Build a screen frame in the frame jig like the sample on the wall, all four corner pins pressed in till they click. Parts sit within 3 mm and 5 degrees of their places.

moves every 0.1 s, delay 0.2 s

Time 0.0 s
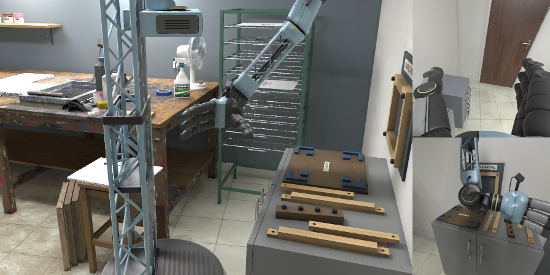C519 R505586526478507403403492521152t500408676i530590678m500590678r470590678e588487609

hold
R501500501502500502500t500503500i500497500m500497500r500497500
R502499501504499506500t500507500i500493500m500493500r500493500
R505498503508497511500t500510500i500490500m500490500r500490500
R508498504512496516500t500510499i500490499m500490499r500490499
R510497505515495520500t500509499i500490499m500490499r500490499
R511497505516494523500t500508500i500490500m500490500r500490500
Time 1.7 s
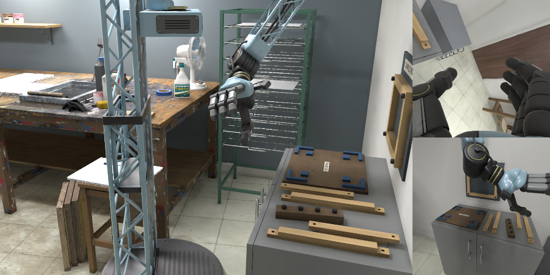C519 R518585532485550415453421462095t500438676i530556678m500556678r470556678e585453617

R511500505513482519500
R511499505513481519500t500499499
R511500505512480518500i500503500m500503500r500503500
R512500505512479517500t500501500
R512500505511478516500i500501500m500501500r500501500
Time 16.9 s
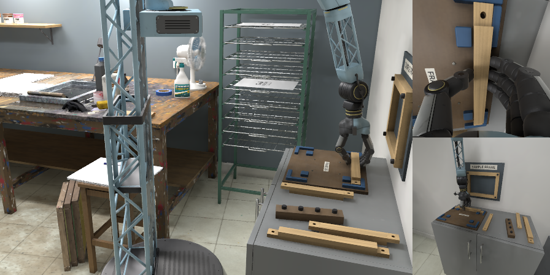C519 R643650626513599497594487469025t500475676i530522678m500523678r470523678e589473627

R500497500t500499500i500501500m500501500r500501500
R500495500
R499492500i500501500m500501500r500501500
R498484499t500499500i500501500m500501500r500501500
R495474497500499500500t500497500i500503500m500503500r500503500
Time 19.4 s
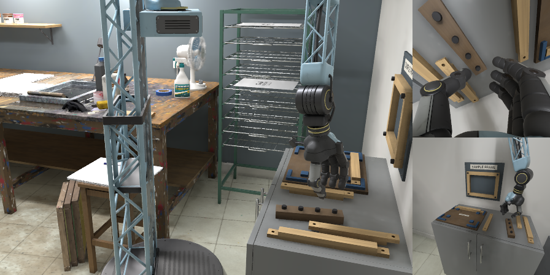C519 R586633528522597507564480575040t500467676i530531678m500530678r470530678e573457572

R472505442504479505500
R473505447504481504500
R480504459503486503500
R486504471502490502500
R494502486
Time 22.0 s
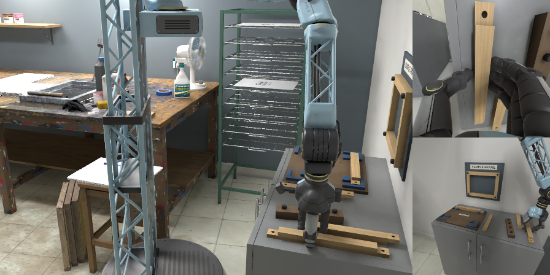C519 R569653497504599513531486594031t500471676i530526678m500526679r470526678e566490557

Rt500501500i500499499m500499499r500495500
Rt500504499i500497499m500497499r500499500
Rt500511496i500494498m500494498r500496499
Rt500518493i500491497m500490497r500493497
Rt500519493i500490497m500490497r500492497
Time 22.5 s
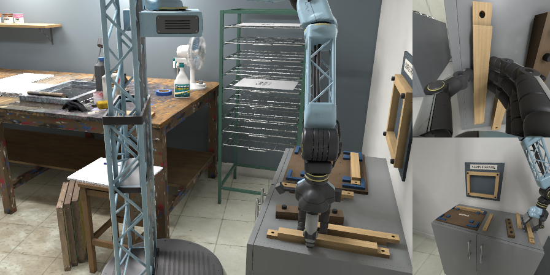C519 R569652497504599513531486594027t500473676i530523678m500523679r470524678e566490557

Rm500489497r500492497
R500497500
R500489500
R500479501
R501468507500502499500
R502461515500504498500e504456507
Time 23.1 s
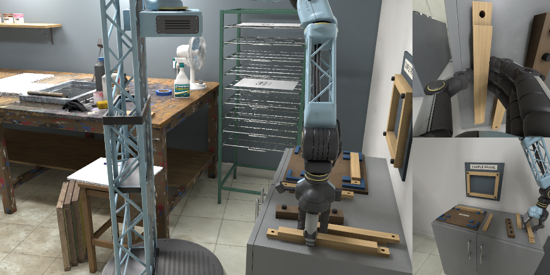C519 R569651497504599513531486594025t500474676i530522678m500522678r470523678e567488557

R505466532499509497500e505450512
R507477548497514496500
R508488559497516495500
R508492560497517495500
R507495554498515495500e496470504
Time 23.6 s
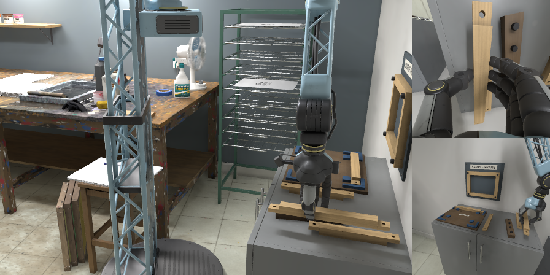C519 R571637506509599511539487591025t500474676i530522678m500522678r470523678e569468562

R506496547499513496500
R506496543499513496500
R507496547499513496500
R508496550498514496500
R508497553498515496500
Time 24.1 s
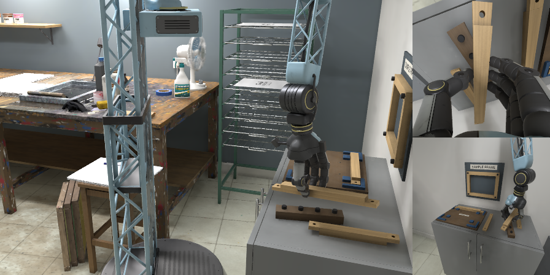C519 R575633533518598502561487579025t500474676i530522678m500522678r470523678e570454569

R509498557499517496500
R509498562500519496500
R510499564501520495500
R510500565502520496500
R510501564503519496500
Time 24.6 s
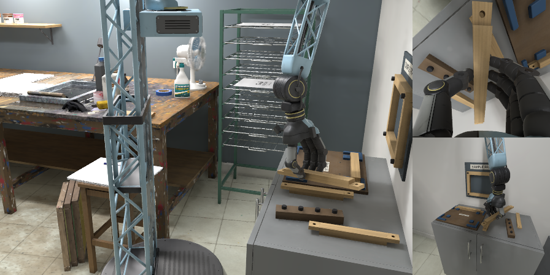C519 R579632563525597493581483557025t500474676i530522678m500522678r470523678e581453596

R510501563503519496500
R509503564504519496500
R510504565506519497500
R510505563507520497500
R511505562507520497500
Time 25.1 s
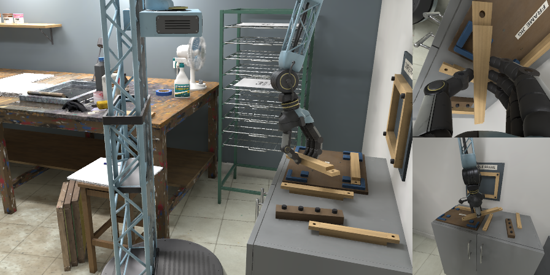C519 R584632595529595488594475525025t500474676i530522678m500522678r470523678e586453623

R510505564507519497500
R510505563507518496500
R508507558507517497500
R507509548506515497500
R506511533504511498500
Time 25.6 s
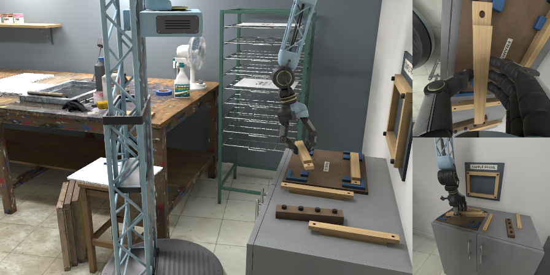C519 R589635624529595489595470492025t500474676i530522678m500522678r470523678e585454641

R503512518502506499500
R501507507
hold
hold
hold
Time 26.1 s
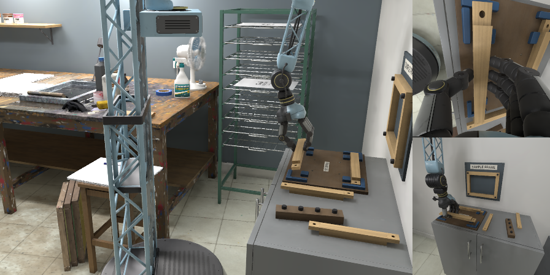C519 R592640643531595490590468471025t500474676i530522678m500522678r470523678e585459650

R503507500502500499500
R506514501503501499500
R505516500
R502512500
R499506498
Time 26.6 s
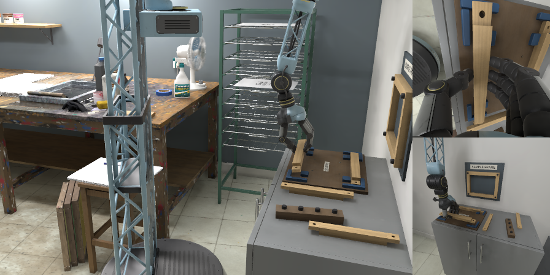C519 R593643643532595492590468470025t500474676i530522678m500522678r470523678e586462647

R497503495
R498502496499500500500
R498503499498500501500
R498503502498500503500
R497502502500500504500
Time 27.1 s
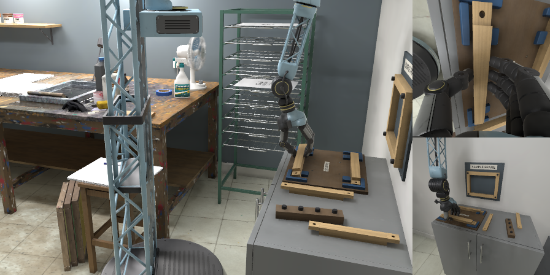C519 R593647642532595492589468469025t500474676i530522678m500522678r470523678e587465646

R500503500503500508500
R503504499504500512500
R504505499504500512500
R503504500503500509500
hold
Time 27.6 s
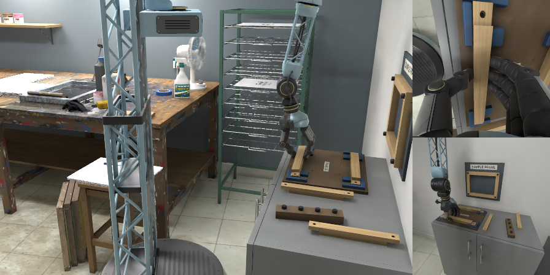C519 R592649642521598494592478469024t500475676i530522678m500522679r470523678e587465645

hold
R499501500
hold
Rt500513496i500492498m500492497r500493498
R499500500t500504499i500497499m500497499r500498499
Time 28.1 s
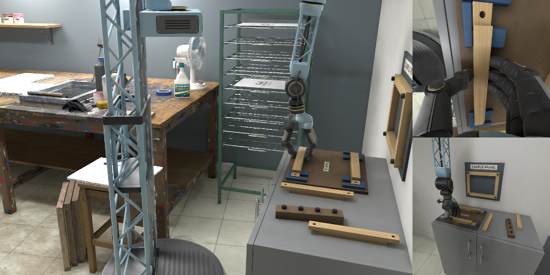C519 R593650642513599496594486468024t500475676i530522678m500522679r470523678e587464642

R499497500t500499500i500501500m500501500r500501500
R499496500
R499493500t500499500i500501500m500501500r500501500
R499483499m500501500r500501500
R500473496499498500500t500497500i500503500m500503500r500503500
R500467481498494499500t500494500i500507500m500507500r500506500
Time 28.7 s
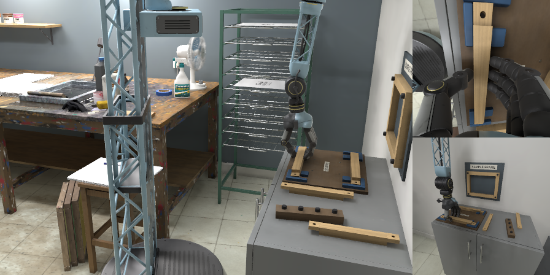C519 R593649642513599496594486468028t500473676i530524679m500524679r470525678e587463642

R500468464496488499500t500495500r500505500
R500477446494483499500i500504499m500504499r500503500
R500487436493480498500
R499494433493479497500
R499495432493479497500
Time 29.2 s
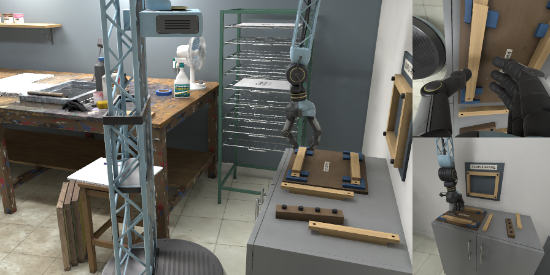C519 R593634629516599493597483484040t500468676i530530679m500531679r470530678e584449637

R499495432493479498500
R499496432493479498500
R500498432494478499500
R500500432494478499500
R500500431495478500500
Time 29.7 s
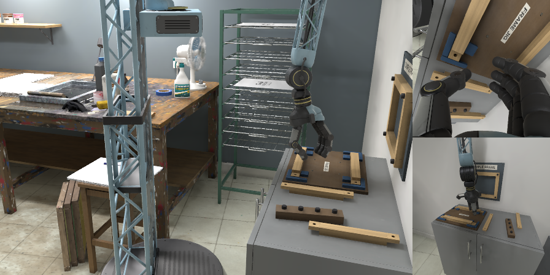C519 R593631595523597490595479523040t500467676i530530678m500531678r470530678e584448617

R499501432496478500500
R500502431496479500500
R500503432496479500500
R500504433497479501500
R500504435497479502500e471506438
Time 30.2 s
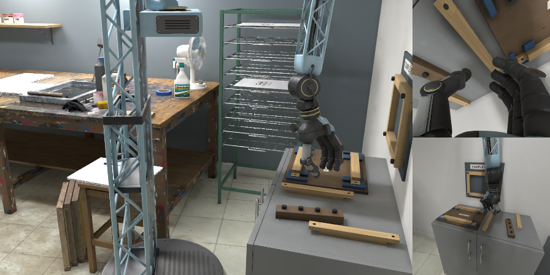C519 R593632560527596492579482559040t500467676i530530678m500531678r470530678e579451589

R499504444498482501500
R500503455498485501500
R501503462498487501500
R501502461498487501500e478509467
R500503460498488501500e493513486
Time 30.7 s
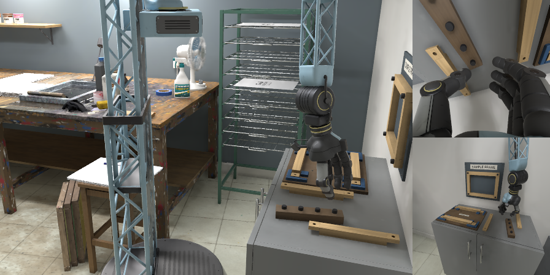C519 R593634531527596497555487583040t500467676i530530678m500531678r470530678e565454560

R501504462499488501500e507516504
R501504466499488501500e511518509
R501502470498489501500e506516503
R499502476498492501500e502512499
R499501487e499506497
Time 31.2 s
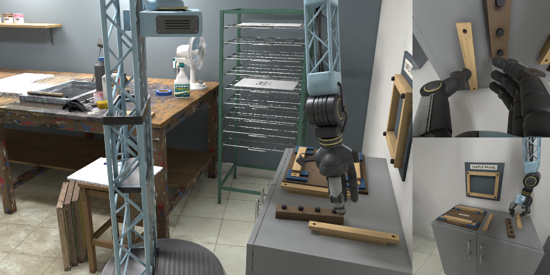C519 R594636511526597501536490593040t500467676i530530678m500531678r470530678e562461554

hold
hold
hold
R504509500500500503500
R508518500500500505500
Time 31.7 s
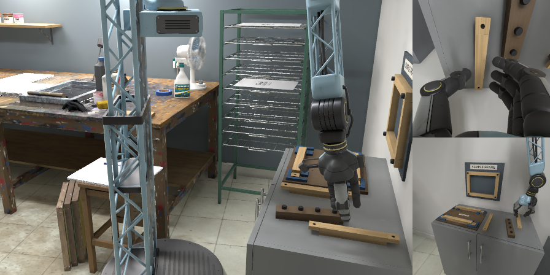C519 R593636505525597501529492595040t500467676i530530678m500531678r470530678e562464553

R511528501500500507500
R510532501499500506500
R507531501499500504500
R503524500
R501512499
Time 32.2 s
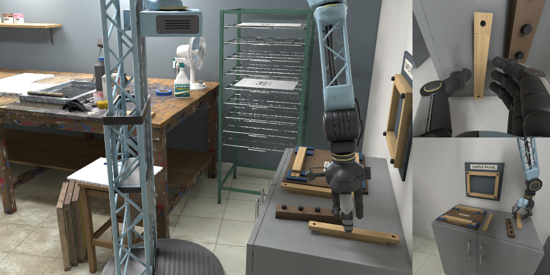C519 R597646505517599501529494595040t500467676i530530678m500531678r470530678e569477561

R499504500
hold
R500500501
hold
hold
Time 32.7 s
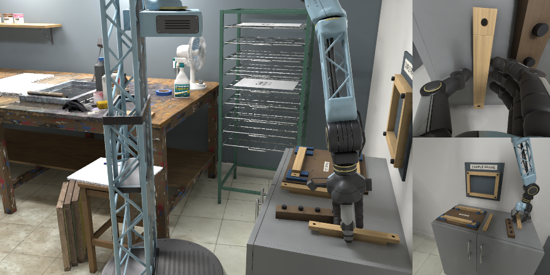C519 R597653505516599500530495595040t500467676i530530678m500531678r470530678e570484562

Rt500504500i500497500m500497500r500497500
Rt500506500i500496500m500496500r500495500
Ri500496500m500496500
Rt500506500i500496500m500496500r500495500
Rt500506500i500496500m500496500r500495500
Rt500506500i500496500m500496500r500495500
